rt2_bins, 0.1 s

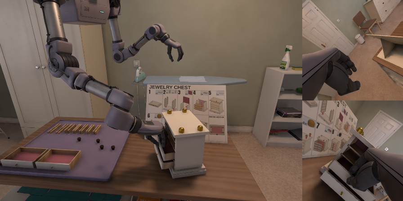R 509 -250 917, 28 20 -94, 72 61 34, 2, tips 16 38 124, 21 56 127, 5 54 125, -11 51 123, -28 49 110. L 447 299 1191, 11 6 -99, -99 8 -10, 25, tips 15 -27 124, 22 -67 125, 5 -66 125, -13 -67 122, -32 -68 110. Base. Camera 693 -829 1329, -33 88 -35, 94 34 -2

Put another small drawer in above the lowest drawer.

0 128 128 128 128 128 128 246 128 128 128 128 128 128 128 128 128 128 128 128 128 129 128 128 128 128 128 128 128 189 128 128 128 128 128 128 128 128 128 128 128 128 128 128 128 128 128 128
